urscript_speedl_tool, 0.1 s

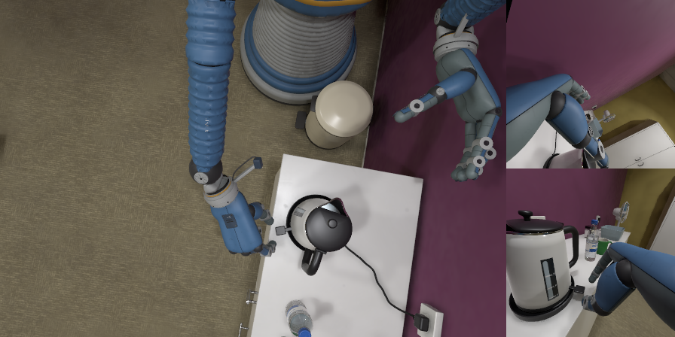R 38 1054 -82, 46 88 -13, 8 -19 -98, 24, tips 26 39 197, 28 108 200, 11 68 107, -19 66 97. L 384 740 134, -66 -4 -75, -75 -1 66, 154, tips 26 17 196, 37 -167 199, 7 -168 200, -22 -169 194. Camera 1112, -1 99 10, 100 1 0

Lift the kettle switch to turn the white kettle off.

speedl(in_tool([-0.043, 0.008, -0.185, 0.00, 0.00, 0.00]), a=5) # right
rq_move(212) # right
set_thumb([0.006, 0.014, 0.009]) # right
set_index([0.000, 0.000, 0.000]) # right
set_middle([0.000, -0.009, -0.003]) # right
set_ring([0.000, 0.003, 0.025]) # right
speedl(in_tool([0.000, 0.000, -0.001, 0.00, 0.00, 0.00]), a=5) # left
rq_move(0) # left
set_thumb([0.000, 0.000, 0.000]) # left
set_index([0.000, 0.000, 0.000]) # left
set_middle([0.000, 0.000, 0.000]) # left
set_ring([0.000, 0.000, 0.000]) # left
